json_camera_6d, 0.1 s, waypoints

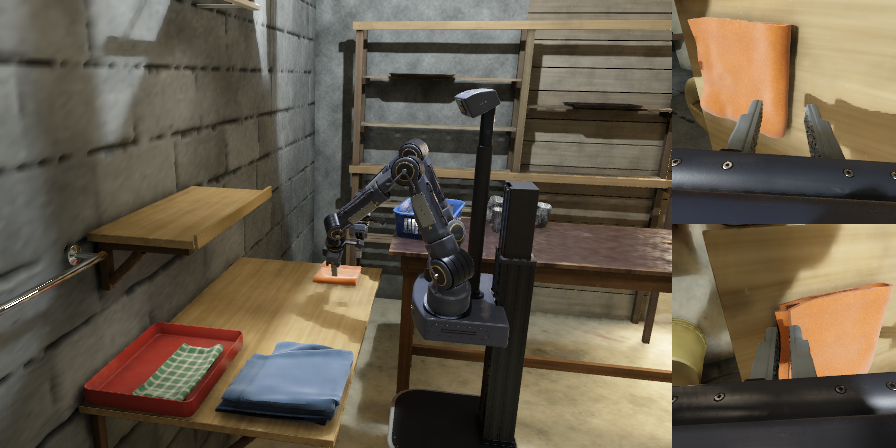R 93 126 2155, -9 99 -11, -15 -13 -98, 10. L 1 163 1949, 2 70 72, -22 70 -68, 40. Base. Camera 770, 2 -96 -27
{"right": {"position": [0.093, 0.126, 2.155], "rotation": [0.984, 0.066, -0.163, -0.154, -0.127, -0.980], "gripper": 0.010}, "left": {"position": [0.001, 0.163, 1.949], "rotation": [0.975, 0.145, -0.167, -0.220, 0.703, -0.676], "gripper": 0.040}, "base": [0.000, 0.000, 0.000]}

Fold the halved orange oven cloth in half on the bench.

{"right": {"position": [0.089, 0.132, 2.148], "rotation": [0.984, 0.065, -0.163, -0.158, -0.075, -0.985], "gripper": 0.000}, "left": {"position": [0.001, 0.162, 1.950], "rotation": [0.975, 0.150, -0.167, -0.224, 0.702, -0.676], "gripper": 0.040}, "base": [0.000, 0.000, 0.000]}
